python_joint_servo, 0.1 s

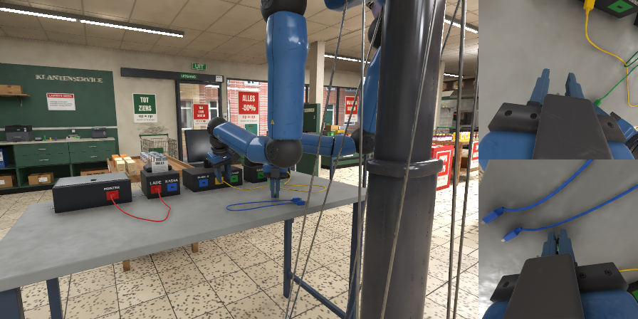R joints -43 2 95 0 -98 -102, 347 36 26, 0 0 -100, 57 82 0, 9. L joints 9 -7 114 17 -89 -4, 458 212 97, 34 -24 -91, 0 -97 26, 32. Torso joints 803. Base. Camera -466 649 320, 87 -48 -15, -48 -87 -1
right.servo_j([-0.755, 0.032, 1.666, 0.001, -1.702, -1.775])
right.gripper.move(0.009)
left.servo_j([0.164, -0.125, 1.992, 0.297, -1.554, -0.078])
left.gripper.move(0.032)
torso.move(0.803)
base.move(0.000, 0.000, 0.000)

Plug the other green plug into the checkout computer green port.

right.servo_j([-0.752, 0.052, 1.703, -0.003, -1.776, -1.730])
right.gripper.move(0.000)
